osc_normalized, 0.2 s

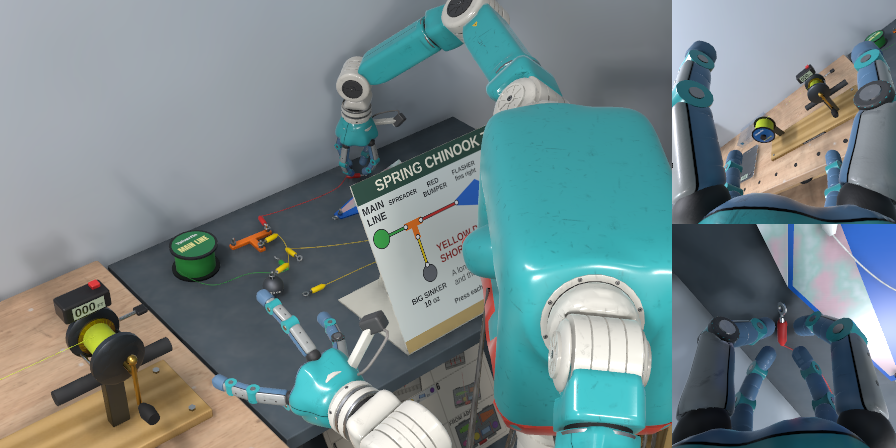R 322 -704 32, 1 -11 -99, 58 81 -9, 26, tips 0 -20 123, 20 0 123, 0 20 123, -20 0 123. L 394 322 431, 66 -75 -7, -74 -67 5, 126, tips 0 73 123, 73 0 123, 0 -73 123, -73 0 123. Base. Camera 278 1261 1258, 4 -82 -57, -100 -3 -3

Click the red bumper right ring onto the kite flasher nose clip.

[0.002, -0.024, 0.010, 0.169, 0.022, -0.006, 0.58, 0.000, 0.000, 0.000, 0.000, 0.000, 0.000, 0.000, 0.000, 0.000, 0.000, 0.000, 0.000, 0.000, 0.000, 0.000, 0.000, 0.000, 0.000, -1.00, 0.000, 0.000, 0.000, 0.000, 0.000, 0.000, 0.000, 0.000, 0.000, 0.000, 0.000, 0.000, 0.000, 0.000, 0.000]
